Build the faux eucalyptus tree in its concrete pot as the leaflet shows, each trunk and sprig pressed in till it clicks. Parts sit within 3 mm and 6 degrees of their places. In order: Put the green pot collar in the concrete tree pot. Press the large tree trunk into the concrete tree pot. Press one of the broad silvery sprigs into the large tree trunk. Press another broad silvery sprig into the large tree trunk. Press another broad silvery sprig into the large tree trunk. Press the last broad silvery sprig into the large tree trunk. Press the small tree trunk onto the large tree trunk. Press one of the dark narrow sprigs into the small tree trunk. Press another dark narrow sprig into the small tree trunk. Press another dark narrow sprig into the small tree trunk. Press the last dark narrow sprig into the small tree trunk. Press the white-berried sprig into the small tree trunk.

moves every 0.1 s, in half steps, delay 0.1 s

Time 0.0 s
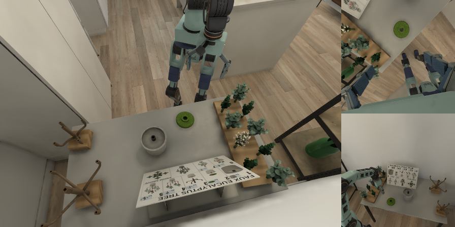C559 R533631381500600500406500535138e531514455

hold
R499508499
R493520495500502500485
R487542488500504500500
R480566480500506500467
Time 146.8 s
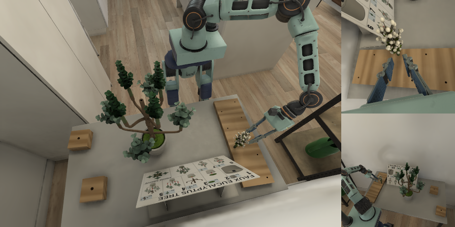C559 R588683324443579476461500592031e608579410

hold
hold
hold
hold
R489516494
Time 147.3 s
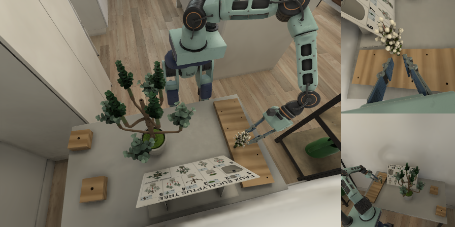C559 R588683324444579475460500592031e608578411

R477532489
R468542485
R465542485
R470540487499500501500
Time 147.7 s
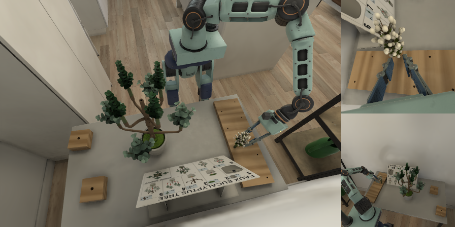C559 R582691321443579475460500592031e607583407

R476534492
R486522494500500500500
R492512497
R496506498
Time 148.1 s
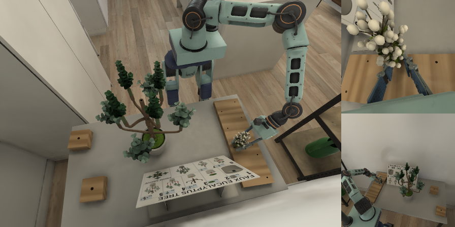C559 R578696319443578476461500592031e607587404

hold
hold
R500500500500500500469
hold
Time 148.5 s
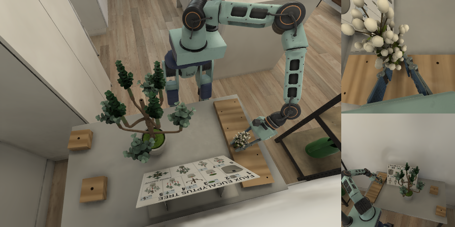C559 R578697319443578475461500592031e607587404

hold
hold
hold
hold
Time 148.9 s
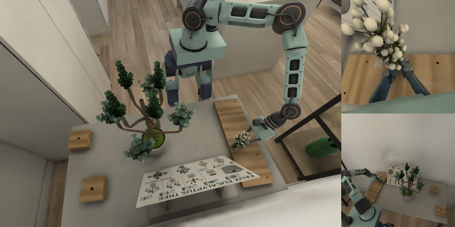C559 R578697319443578475461500592012e607587404

hold
hold
R500486500
R500470500
R497450500500502500500
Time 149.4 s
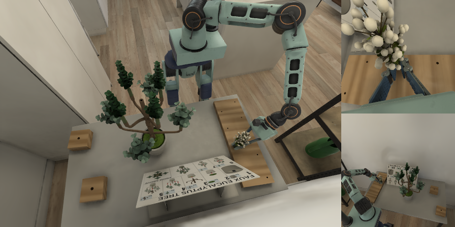C559 R578695319443578475460500592012e607585405

R490432498500504500500
R477414499500510500500
R462402499501514501500
R456400499501514501500e480440504
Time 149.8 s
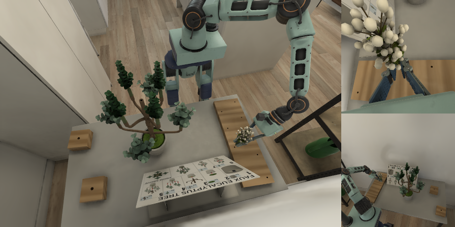C559 R573676319442579479466500594012e604572406

R452400497501514501500e478444506
R449400500501514501500
R446402500501512501500
R446402500500510503500
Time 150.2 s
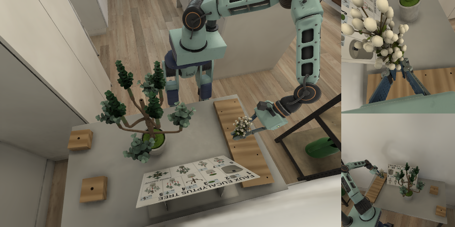C559 R564657319440579484475500597012e598559407

R445404501500510503500
R443404502499510501500
R440404502500508500500
R440406502501506501500
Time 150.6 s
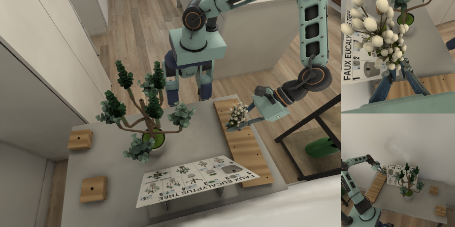C559 R550633319440579488482501598012e591546409

R438408502501506501500
R435410505500506503500
R432412505500506503500
R432412505501506501500
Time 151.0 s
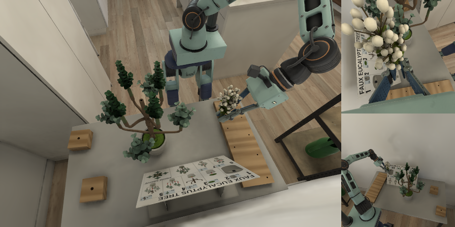C559 R535613320439578491486500599012e582536412

R429416504501506501500
R425418506
R422422505499504501500
R417424507500506500500
